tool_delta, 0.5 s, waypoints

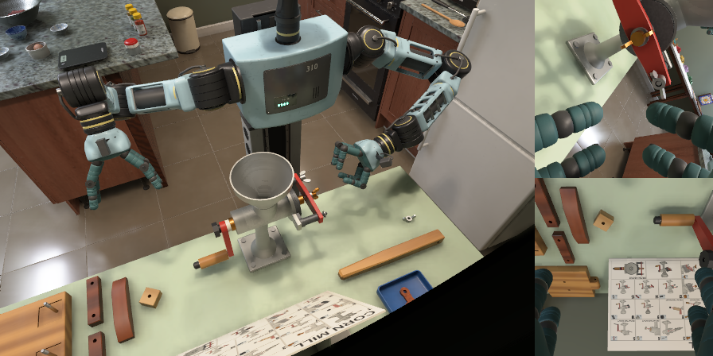R -329 540 444, 18 87 -46, 93 0 37, 112, tips 19 -66 131, 19 66 131, -19 66 131, -19 -66 131. L 146 678 590, -87 33 -35, -45 -83 33, 28, tips 19 23 109, 19 -22 109, -19 -22 109, -19 22 109. Base. Camera 832, -4 76 65, 100 5 0

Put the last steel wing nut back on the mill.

R500500500500500500500t500500500i500500500m500500500r500500500 L522410427573490426501t500500500i500500500m500500500r500500501 B500500500
